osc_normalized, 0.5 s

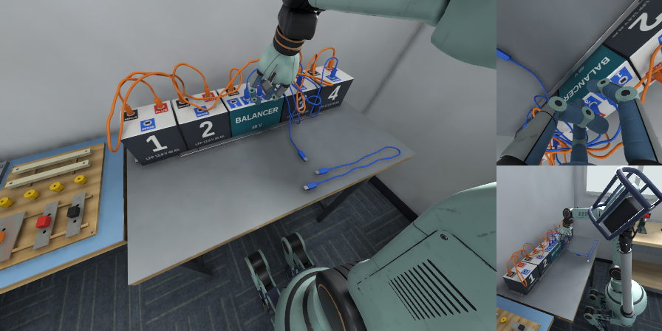R 460 -42 175, 28 7 -96, 93 23 29, 31, tips 0 28 102, 18 11 147, -18 10 147. Base. Camera 87 180 448, 54 -24 -81, -41 -91 0

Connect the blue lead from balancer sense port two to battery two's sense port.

[-0.338, -0.291, -0.216, -0.146, 0.688, -0.057, 0.57, 0.000, 0.000, 0.000, 0.000, 0.000, 0.000, 0.000, 0.000, 0.000, 0.000, 0.000, 0.000]
